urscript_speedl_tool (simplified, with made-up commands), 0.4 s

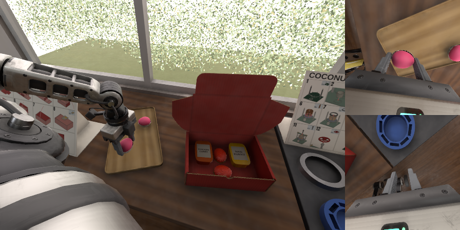R 397 367 7, 11 98 13, 75 0 -66, 31. L -165 433 347, 1 100 0, 37 -1 93, 58. Base. Head 42 40. Camera 514, 0 65 76, 100 0 0

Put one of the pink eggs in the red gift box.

right: speedl(in_tool([0.000, 0.000, 0.000, 0.00, 0.00, 0.00]), a=5)
right: rq_move(184)
left: speedl(in_tool([-0.205, 0.042, -0.049, 0.00, 0.00, 0.64]), a=5)
left: rq_move(128)
set_base([0.000, 0.000, 0.000])
set_head([0.00, 0.00])
